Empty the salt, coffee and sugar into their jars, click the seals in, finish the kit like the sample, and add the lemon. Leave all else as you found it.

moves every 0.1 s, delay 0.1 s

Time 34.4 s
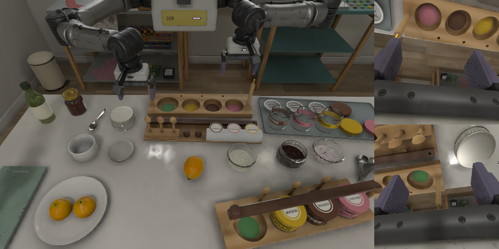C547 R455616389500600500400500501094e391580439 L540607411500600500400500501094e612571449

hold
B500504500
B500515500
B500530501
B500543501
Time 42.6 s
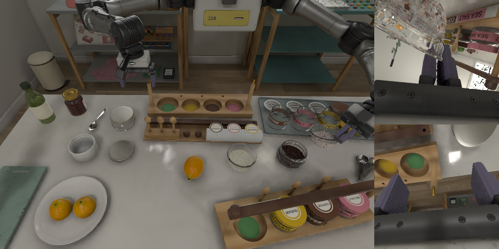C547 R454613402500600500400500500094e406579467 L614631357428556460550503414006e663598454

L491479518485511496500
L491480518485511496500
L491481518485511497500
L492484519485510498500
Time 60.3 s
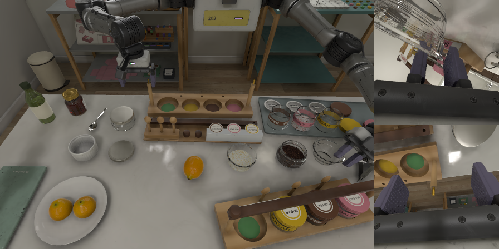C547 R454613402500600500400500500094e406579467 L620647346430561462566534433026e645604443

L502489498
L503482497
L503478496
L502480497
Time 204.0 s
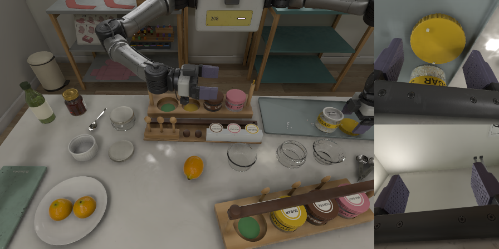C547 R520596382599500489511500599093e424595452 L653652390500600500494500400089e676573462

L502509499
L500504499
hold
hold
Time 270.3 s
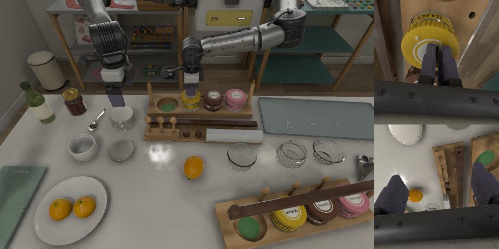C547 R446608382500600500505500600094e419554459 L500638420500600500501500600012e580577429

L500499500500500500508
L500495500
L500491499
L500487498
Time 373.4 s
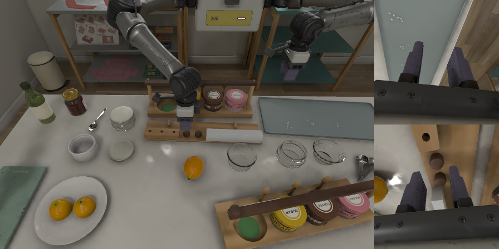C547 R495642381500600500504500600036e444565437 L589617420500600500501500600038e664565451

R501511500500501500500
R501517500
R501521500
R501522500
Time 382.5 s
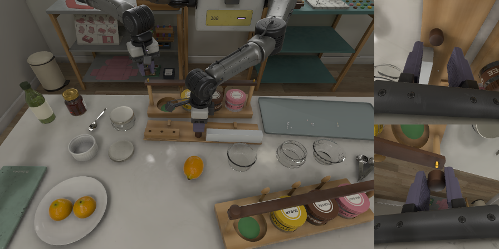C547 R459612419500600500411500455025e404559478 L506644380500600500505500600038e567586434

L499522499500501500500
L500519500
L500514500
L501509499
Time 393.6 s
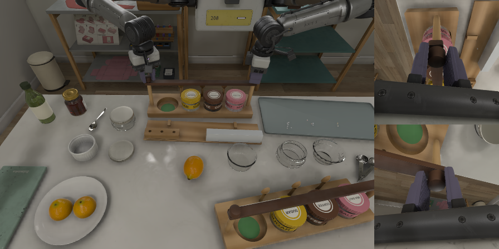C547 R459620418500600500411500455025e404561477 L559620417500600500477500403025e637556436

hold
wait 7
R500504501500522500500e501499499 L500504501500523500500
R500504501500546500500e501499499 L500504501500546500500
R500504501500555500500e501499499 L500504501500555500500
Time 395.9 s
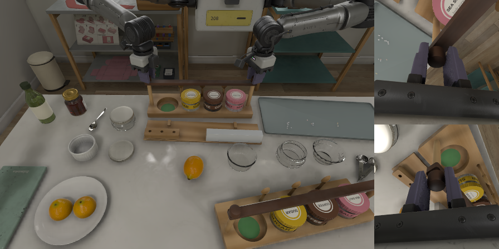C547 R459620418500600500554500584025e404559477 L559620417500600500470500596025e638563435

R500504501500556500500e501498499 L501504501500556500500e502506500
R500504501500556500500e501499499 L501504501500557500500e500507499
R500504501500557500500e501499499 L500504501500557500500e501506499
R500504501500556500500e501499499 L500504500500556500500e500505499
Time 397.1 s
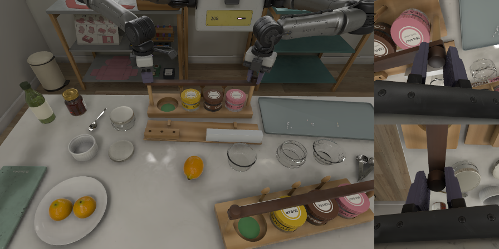C547 R459620418499600500508500400025e404558477 L559620417500600500581500442025e639569434

R500503501500533500510 L500503500500533500510
R500503501500518500509 L500503500500518500509
hold
hold
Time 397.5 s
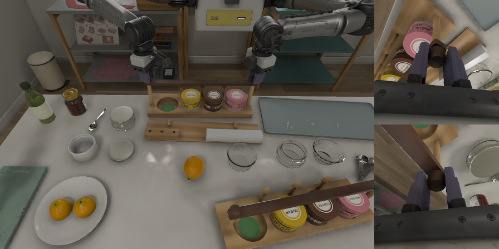C547 R459620418500600500460500409025e404558477 L559620417500600500543500410025e639569434

L500501501
hold
R500500500500496500500 L500500500500496500500
R500500500500477500500e501497500 L500500499500477500500
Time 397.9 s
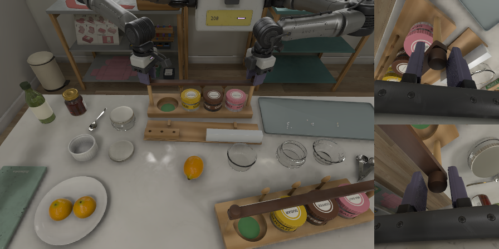C547 R459621419500600500459500409034e404559477 L559621417500600500543500410034e639570434

R500500500500457500500 L500500500500456500500
R500500499500447500500 L500500500500446500500e499496500
R500501500500444500500 L500500500500445500500
R500500500500444500500 L500500500500445500500e499496500
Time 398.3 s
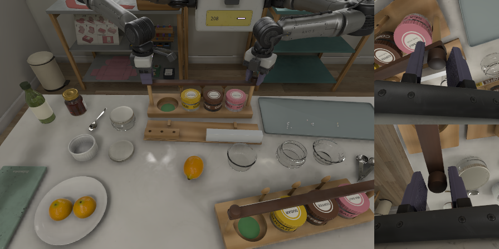C547 R459621419500600500511500401034e404558477 L559621417500600500583500445034e639569434

R500500500500445501500 L500501500500445500500
R500500500500445501500 L500500500500445500500e501494501
R500501500500444500500e500501500 L500500500500444500500
R500500500500444500500 L500500500500444500500
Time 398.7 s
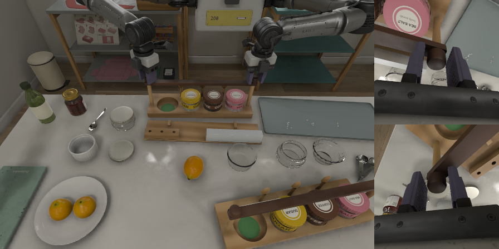C547 R459621419499600500581500442034e404560477 L559621417500600500597500524034e639567434

R500500500500445500500 L500500500500445500500
R500500500501445500500e500500500 L500500500500445500500
R500500500501444500500 L500500500500444500500
R500500500500444500500 L500500500500444500500e498496500
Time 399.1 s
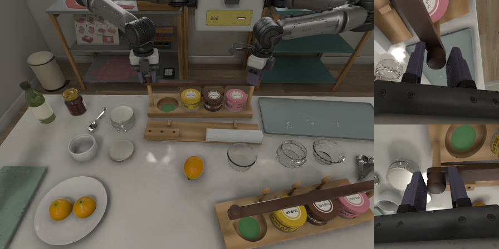C547 R459621419500600500598500520034e404560477 L559621417500600500548500588034e639566434

R500501500500444500500 L500500500500444500500
R500500500500445500500 L500500500500445500500e500493501
R500500500500445500500e500501500 L500501500501445500500
R500500500500445500500 L500500500500444500500
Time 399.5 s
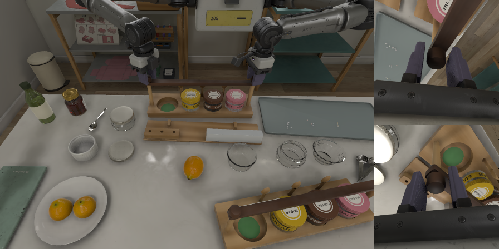C547 R459621419500600500551500586034e404562477 L559621417500600500467500594034e638564435

R500500500500448500500 L500500500500448500500
R500500500500467500500 L500500500500468500500
R500500500 L500500500500488500500
hold
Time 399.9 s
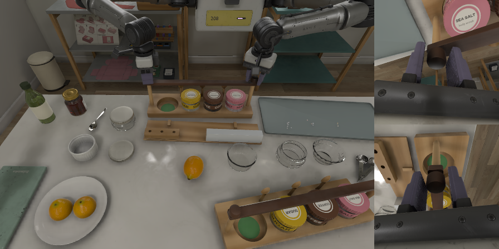C547 R459621419500600500484500599034e403562477 L559621417500600500415500552034e638563435

hold
hold
hold
hold
R500500500500477500500e501496500 L500500500500477500500
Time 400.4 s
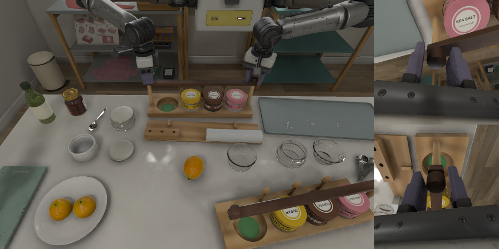C547 R459621419500600500483500599034e403563477 L559621417500600500414500550034e638563435

R500500500501453500500 L500500500500454500500e500493501
R500500500501445500500 L500500500500445500500
R500500500500445500500 L500500500500445500500
R499501500500444500500 L500500500500444500500e500494501
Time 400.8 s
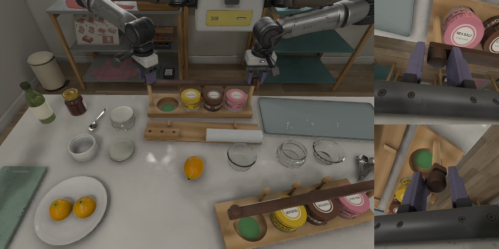C547 R459621418500600500427500568034e404562477 L559621417500600500401500488034e638561435

R500500500500444500500 L500500500500445500500
R500500500500445500500e500500500 L500500500500445500500
R500500500500447500500 L500500500500446500500
R500500500500456500500 L500500500500456500500e499494501
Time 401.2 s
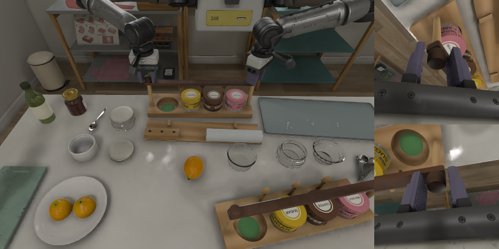C547 R459621419500600500400500492034e403563477 L559621417500600500442500419034e637559435

R500501500500468500500 L500500500500469500500
R500500500500483500500 L500500500500483500500
L500500500
hold
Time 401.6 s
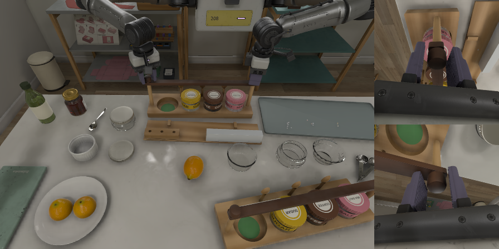C547 R459621419500600500411500454034e403564477 L559621417500600500477500403034e637557435

R500500500500500500485 L500500500500500500485
hold
hold
hold
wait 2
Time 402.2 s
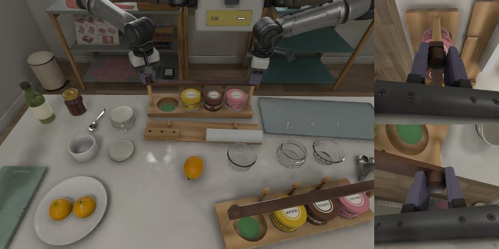C547 R459621419500600500411500454025e403564477 L559621417500600500478500403025e637557435

R500500500500504500500 L500500500500504500500
R500500500500523500500 L500500500500523500500
R500500500500544500490e501496499 L500500500500544500490e502504500
R500500500500554500500 L500500500500554500500
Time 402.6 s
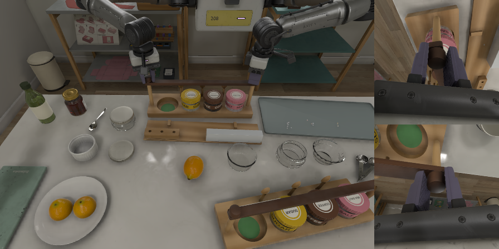C547 R459621419500600500403500476025e403564477 L559621417500600500455500410025e637558435

R500500500500555500500 L500500500500555500500
R500500500500555500500e500498500 L500500500500555500500e502505500
R500500500500556500500 L500500500500556500500
R500500500500555500500 L500500500500555500500
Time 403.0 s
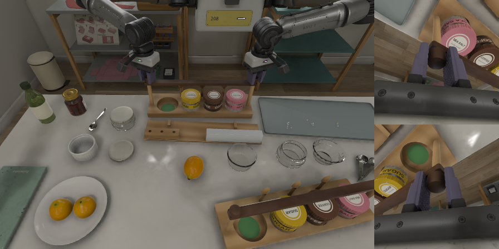C547 R459621419500600500417500555025e404563477 L559621417500600500404500472025e637560435

R500500500500556500500e500498500 L500500500500556500500e502503500
R499500500500556500500 L500500500500556500500
R499500500500556500500 L500500500500555500500
R499500500500556500500e500497501 L500500500500555500500e502503500
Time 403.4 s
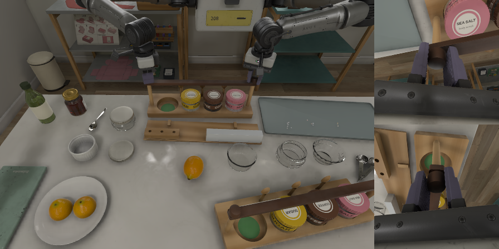C547 R459621418500600500484500599025e404562477 L559621417500600500415500552025e638562435

R499500501500556500500 L500500500500556500500
R499500501500555501500 L500500500500556500500
R499500501500555501500e501496500 L500500500500556500500
R499499500500555500500 L500500500500555500500
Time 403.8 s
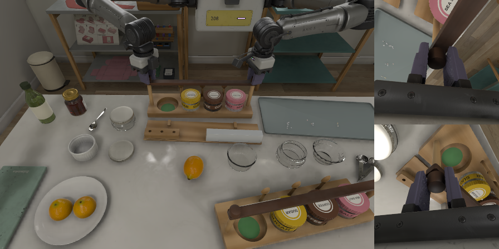C547 R459621418500600500563500578025e404562477 L559621417500600500481500598025e638564434

R500499501500556500500 L500500500500555500500e501502500
R500499501500556500500 L500500500500555500500
R500499500500556500500 L500500501500556500500
R500499500500555500500e501497500 L500500501500556500500e499502499
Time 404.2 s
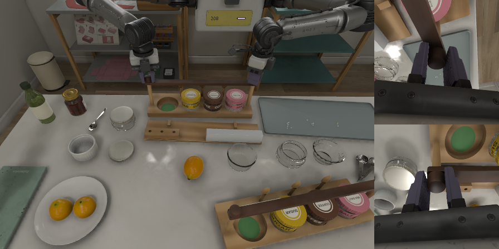C547 R459621419500600500600500506025e404560477 L559621417500600500560500580025e639566434

R500499500500555501500 L500500500500556500500
R500499500500555501500 L500499500500555500500
R500499500500556500500e501497500 L500499500500555500500
R501499500500556500500 L500499500500556500500e500501500
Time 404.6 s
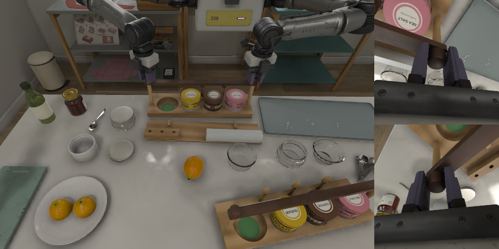C547 R459621419500600500572500431025e404560477 L559621417500600500599500510025e639568434

R501499500500556500500 L500499500500556500500
R501499499500555500500 L500499500500555500500
R501499499500553500500e501496499 L500499500500554500500e500501500
R501499499499544500500 L500499500500544500500
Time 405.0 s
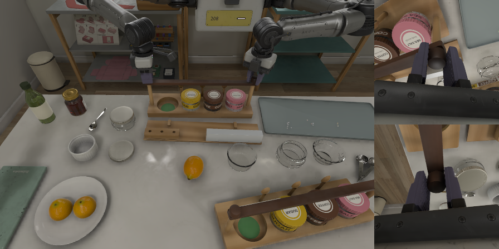C547 R459621419500600500497500400025e404559477 L559621417500600500575500434025e639569434

R501499499500532500500 L500499500500532500500
R501499499500517500500 L500499500500517500500
R501499499500506500500 L500499500500506500500
hold
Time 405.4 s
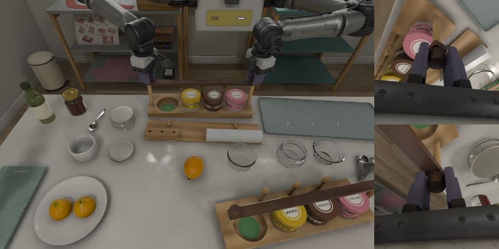C547 R459621419500600500459500409025e404558477 L559621417500600500543500410025e639570434

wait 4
R500499499499500500510 L500499500500500500510
R500499499499500500509 L500499500500500500509
hold
R500499500500499500500
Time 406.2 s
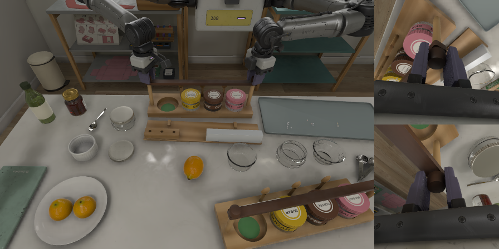C547 R459621419500600500458500409025e404558477 L559621417500600500543500410025e639570434

hold
R500500500
R500500500500488500500 L500501500500488500500
R500500500500466500500 L500500500500466500500e499498500
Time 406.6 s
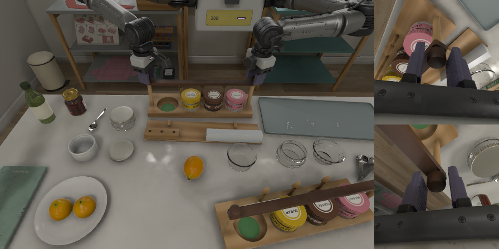C547 R459621419500600500459500409034e404558477 L559621417500600500543500410034e639570434

R500501500500450500500e500500500 L500500500500450500500
R500501500500445500500 L500500500500445500500
R500500500500444500500 L500500500500444500500e499497500
R500500500500445500500 L500500500500445500500
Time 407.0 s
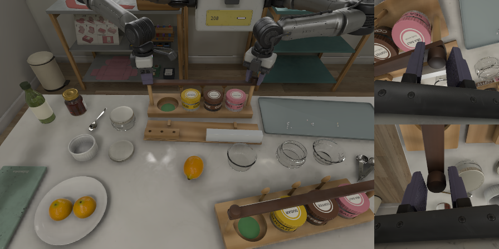C547 R459621418500600500522500402034e404559477 L559621417500600500589500454034e639569434

R500500500500445500500e500501500 L500500500500445500500e501495501
R500500500500445500500 L500500500500444500500
R500499500500444500500 L500499500500444500500
R500500500500444501500e500501500 L500500500500444500500e498496499
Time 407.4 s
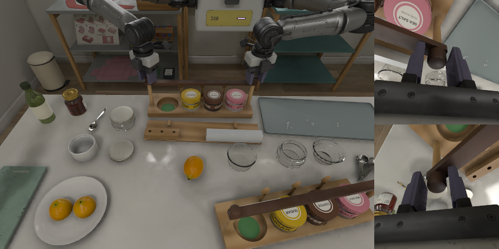C547 R459621418500600500587500450034e404560477 L559621417500600500594500534034e639567434

R500500500500445500500 L500500500500445500500
R500500500500445500500 L500500500501445500500
R500500500500445500500e500501500 L500500500501445500500e499495500
R500500500500444500500 L500500500500444500500
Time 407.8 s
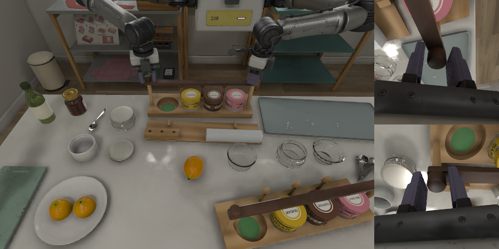C547 R459621418500600500595500530034e404561477 L559621417500600500538500592034e639566434

R500500500500444500500 L500500500500444500500
R500500500500444500500e500501500 L500500500500445500500e499495501
R500500500500445500500 L500500500500445500500
R500500500500445500500 L500500500500444500500
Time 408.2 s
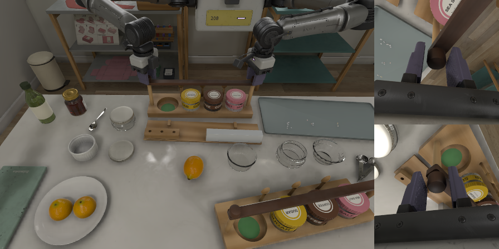C547 R459621419500600500541500591034e404561477 L559621417500600500458500591034e638564435

R500500500500445500500e500501500 L500500500500444500500e499495500
R500500500500444501500 L500500500500445500500
R500500500500444501500 L500499500501445500500
R500500500501445500500e500501500 L500500500501445500500e498494500
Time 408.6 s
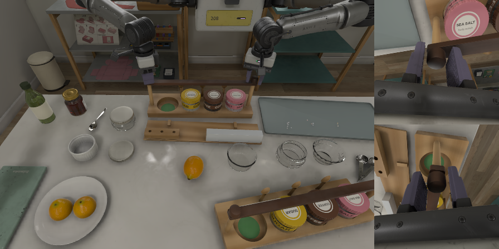C547 R459621418500600499461500592034e404562477 L559621417500600499404500529034e638562435

R500500500501445500500 L500500500500444500500
R500500500500444500500 L500500500500444500500
R500500500500444500500e500500501 L500500500500444500500e500493501
R500500500500445500500 L500500500500445500500
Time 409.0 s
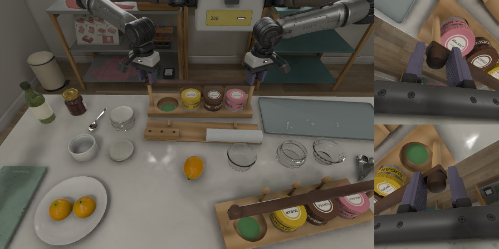C547 R459621418500600500406500533034e403563477 L559621417500600500414500449034e638560435

R500499500500451500500 L500500500500451500500
R500500500500461500500 L500500500500462500500
R500500500500475500500 L500499500500475500500
L500499500500489500500
